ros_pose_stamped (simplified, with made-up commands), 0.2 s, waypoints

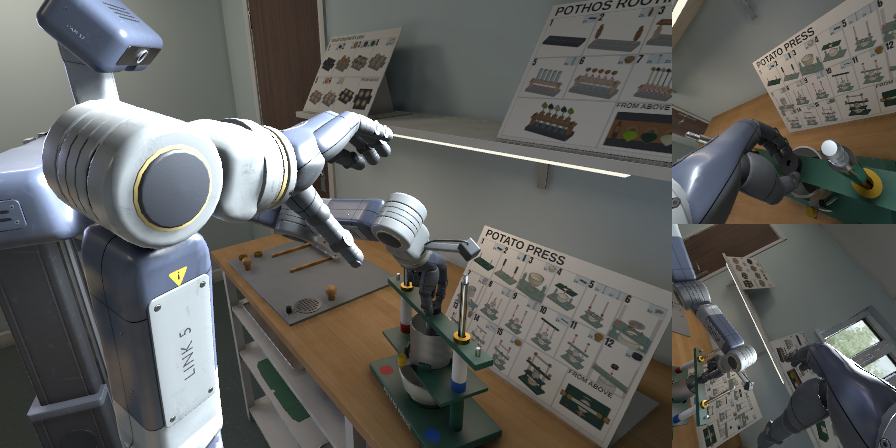R 319 -361 539, 67 23 -71, 36 73 58, 96, tips 15 -12 123, 21 106 124, 4 106 125, -13 107 122, -28 104 102. L 534 -128 234, -1 1 -100, -74 -67 0, 22, tips 21 -28 124, 24 -68 125, 6 -62 124, -10 -40 60, -21 -39 54. Base. Camera 192 -740 675, 25 90 -37, 96 -29 -6
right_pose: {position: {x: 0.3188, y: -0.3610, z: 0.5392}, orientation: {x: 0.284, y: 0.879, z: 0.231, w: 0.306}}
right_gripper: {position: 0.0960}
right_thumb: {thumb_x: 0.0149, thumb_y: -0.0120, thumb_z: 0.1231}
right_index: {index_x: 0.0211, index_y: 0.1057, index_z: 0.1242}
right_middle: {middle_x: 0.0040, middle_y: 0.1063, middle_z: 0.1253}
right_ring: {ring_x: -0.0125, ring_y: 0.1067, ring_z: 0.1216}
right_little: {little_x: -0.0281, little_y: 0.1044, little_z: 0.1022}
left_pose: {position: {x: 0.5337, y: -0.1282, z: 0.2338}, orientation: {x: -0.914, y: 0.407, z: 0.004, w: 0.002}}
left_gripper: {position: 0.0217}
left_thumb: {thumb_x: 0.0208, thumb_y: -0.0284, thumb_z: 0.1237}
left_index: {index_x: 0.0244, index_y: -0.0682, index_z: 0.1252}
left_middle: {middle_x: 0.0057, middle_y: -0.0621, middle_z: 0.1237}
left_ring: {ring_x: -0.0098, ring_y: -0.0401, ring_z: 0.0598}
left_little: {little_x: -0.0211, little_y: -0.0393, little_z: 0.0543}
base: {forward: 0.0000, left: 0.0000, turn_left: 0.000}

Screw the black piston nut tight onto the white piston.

right_pose: {position: {x: 0.3202, y: -0.3600, z: 0.5390}, orientation: {x: 0.284, y: 0.879, z: 0.230, w: 0.306}}
left_pose: {position: {x: 0.5356, y: -0.1279, z: 0.2312}, orientation: {x: -0.806, y: 0.591, z: 0.002, w: -0.001}}
left_gripper: {position: 0.0045}
left_thumb: {thumb_x: 0.0158, thumb_y: -0.0534, thumb_z: 0.1147}
left_index: {index_x: 0.0214, index_y: -0.0532, index_z: 0.1202}
left_middle: {middle_x: 0.0057, middle_y: -0.0541, middle_z: 0.1207}
left_ring: {ring_x: -0.0099, ring_y: -0.0412, ring_z: 0.0577}
left_little: {little_x: -0.0208, little_y: -0.0402, little_z: 0.0531}
base: {forward: 0.0000, left: -0.0001, turn_left: 0.000}
